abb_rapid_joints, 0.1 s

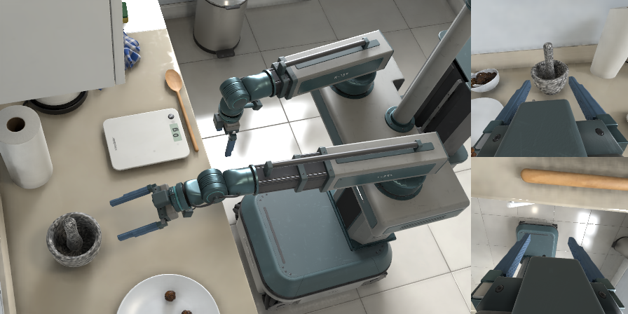R joints -8 2 2 0 -90 8, 451 -116 871, 0 0 -100, 0 -100 0, 80. L joints -4 47 88 -10 -19 12, 810 133 1032, 95 0 -32, 0 -100 2, 80. Torso joints 620. Camera 886 709 2353, -26 -44 -86, -95 29 14
T_ROB_R: MoveAbsJ [-7.7,2.2,2.2,0.0,-90.1,7.7], vmax, fine, tool0;
T_ROB_R: g_MoveTo 80.0;
T_ROB_L: MoveAbsJ [-3.8,47.0,88.1,-10.3,-19.1,11.9], vmax, fine, tool0;
T_ROB_L: g_MoveTo 80.0;
Set_torso [620.2];

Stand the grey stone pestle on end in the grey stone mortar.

Stop;
